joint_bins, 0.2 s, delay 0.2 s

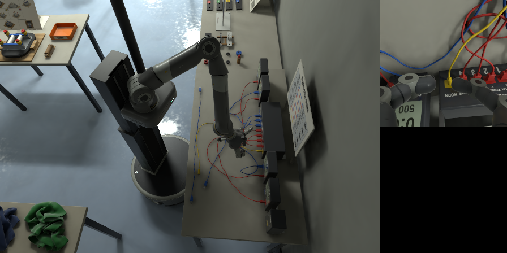R joints -48 64 -44 121 -38 -51 -2, 602 104 101, 43 18 -88, -24 97 8, 22, tips 0 -23 158, 30 125 157, 0 22 160, -30 123 158. Torso joints 918. Base. Camera 731 -588 1507, -30 42 -86, 89 45 -8

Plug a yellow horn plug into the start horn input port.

124 127 131 141 148 135 131 36 128 128 128 128 128 128 128 128 128 128 128 128 128 128 128 128
